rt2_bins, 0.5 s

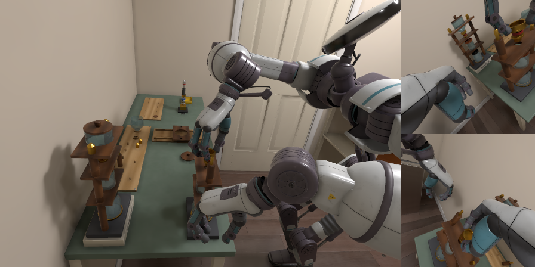R 645 243 285, 0 -2 -100, 80 59 -1, 30, tips 22 32 153, 33 80 155, 8 83 155. L 645 469 197, 0 1 -100, -97 25 0, 28, tips 21 -34 153, 34 -81 154, 9 -82 155. Base. Camera 745 845 679, -10 -87 -49, -99 7 8

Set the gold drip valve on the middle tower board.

0 128 127 112 126 128 128 224 128 128 128 128 128 128 128 128 128 128 128 128 128 128 128 195 128 128 128 128 128 128 128 128 128 128 128 128
